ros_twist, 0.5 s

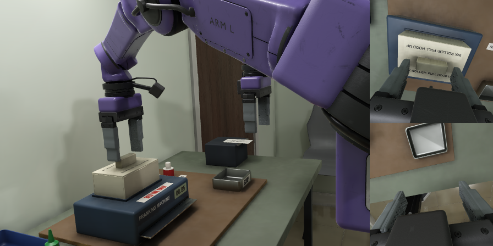R 376 -315 984, 0 0 -100, 0 -100 0, 94. L 588 -43 968, 0 0 -100, 3 -100 0, 74. Base. Camera 77 563 1154, 50 -85 -17, -87 -49 -7

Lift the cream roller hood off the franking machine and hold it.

right_twist: {linear: {x: 0.000, y: 0.000, z: 0.000}, angular: {x: 0.00, y: 0.00, z: 0.00}}
right_gripper: {position: 0.094}
left_twist: {linear: {x: 0.000, y: -0.001, z: -0.015}, angular: {x: 0.00, y: 0.00, z: 0.00}}
left_gripper: {position: 0.072}
cmd_vel: {linear: {x: 0.000, y: 0.000}, angular: {z: 0.000}}
